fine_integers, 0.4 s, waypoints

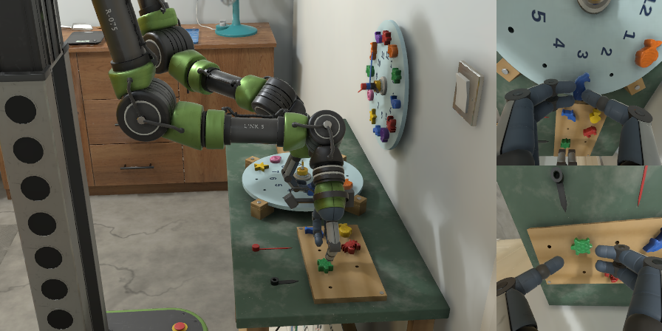R 492 -350 51, 0 -6 -100, 1 100 -6, 41, tips 0 -29 129, 12 29 131, -12 29 130. L 494 -120 70, 7 1 -100, 100 6 7, 8, tips 0 12 130, 12 -13 131, -12 -13 131. Base. Camera 277 -1315 728, 6 89 -44, 100 -7 -1
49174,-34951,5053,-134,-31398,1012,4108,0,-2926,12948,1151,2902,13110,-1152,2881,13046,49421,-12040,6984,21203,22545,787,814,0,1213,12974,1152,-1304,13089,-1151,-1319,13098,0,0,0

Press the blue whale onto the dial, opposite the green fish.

49152,-34827,4433,-131,-31398,1023,4032,0,-2826,12948,1151,2835,13102,-1152,2781,13047,49418,-11930,6472,21082,22632,783,0,0,292,12375,1151,-617,12763,-1151,-608,12739,1,-33,5
